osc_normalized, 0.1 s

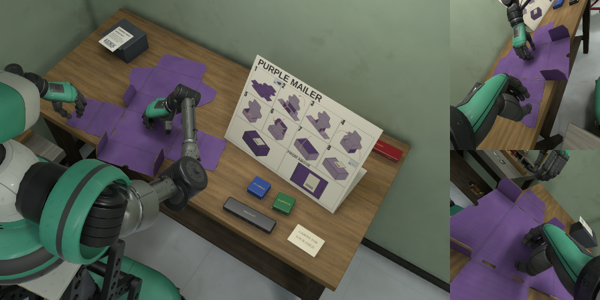R 505 -31 818, -1 0 -100, -7 100 0, 42, tips 15 18 124, 21 75 126, 4 75 125, -13 76 122, -28 78 110. L 398 204 897, 0 0 -100, -68 74 -1, 13, tips 15 -34 123, 21 -62 125, 4 -63 125, -12 -63 121, -28 -65 109. Base. Camera -241 -602 2103, 50 22 -84, 41 -91 0

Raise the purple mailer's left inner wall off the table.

[0.000, 0.000, 0.000, 0.000, 0.000, 0.000, 0.09, 0.000, 0.000, 0.000, -0.001, 0.011, -0.001, 0.000, 0.000, 0.000, 0.000, 0.000, 0.000, 0.000, 0.000, 0.000, 0.021, 0.055, -0.007, -0.001, 0.000, 0.109, 0.75, 0.003, -0.019, -0.007, 0.000, 0.000, 0.000, 0.000, 0.000, 0.000, 0.000, 0.000, 0.000, 0.000, 0.000, 0.000, 0.000, 0.000, 0.000]
